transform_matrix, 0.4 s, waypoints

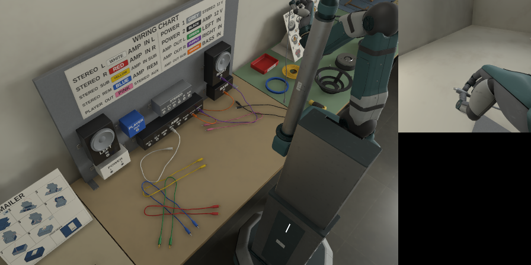R 260 461 689, -25 80 55, 97 19 18, 0, tips 19 35 106, 19 55 108, 7 45 63. Base. Camera -840 -163 1326, 44 46 -77, 72 -70 0
matrix: -0.038 0.966 -0.255 0.260 -0.573 0.188 0.798 0.461 0.819 0.176 0.546 0.689; gripper: 0.000; thumb: 0.019 0.035 0.106; index: 0.019 0.055 0.108; middle: 0.007 0.045 0.063
base: 0.000 0.000 0.000

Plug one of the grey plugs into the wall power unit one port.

matrix: -0.038 0.966 -0.254 0.259 -0.573 0.187 0.798 0.461 0.819 0.176 0.546 0.690; thumb: 0.019 0.046 0.101; index: 0.021 0.045 0.102; middle: 0.007 0.044 0.064
base: -0.105 0.000 0.002
